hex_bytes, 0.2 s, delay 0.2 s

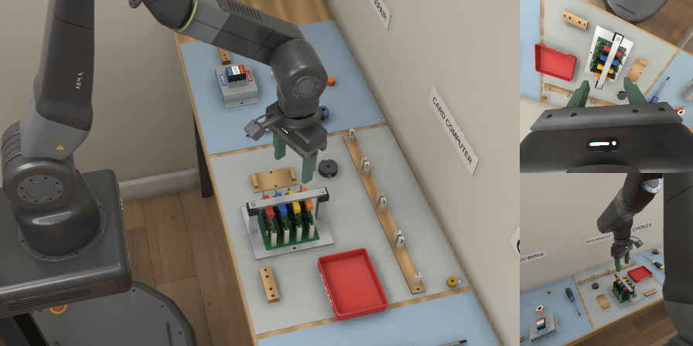R 64 924 780, 0 100 0, -64 0 77, 64. Base. Camera 1121, 0 77 63, 100 0 0

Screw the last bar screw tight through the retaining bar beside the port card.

done
